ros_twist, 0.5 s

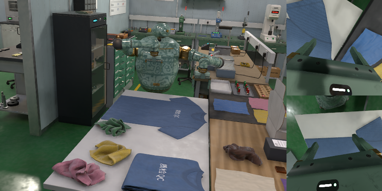R 346 -40 1024, 0 0 -100, 0 100 0, 110. L 483 335 943, 0 0 -100, 0 100 0, 110. Base. Camera 2589 -90 1599, -94 -1 -34, -3 100 5

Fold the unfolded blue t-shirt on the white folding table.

right_twist: {linear: {x: 0.000, y: 0.000, z: 0.000}, angular: {x: 0.00, y: 0.00, z: 0.00}}
right_gripper: {position: 0.110}
left_twist: {linear: {x: 0.000, y: 0.000, z: 0.000}, angular: {x: 0.00, y: 0.00, z: 0.00}}
left_gripper: {position: 0.110}
cmd_vel: {linear: {x: 0.020, y: 0.032}, angular: {z: -0.053}}
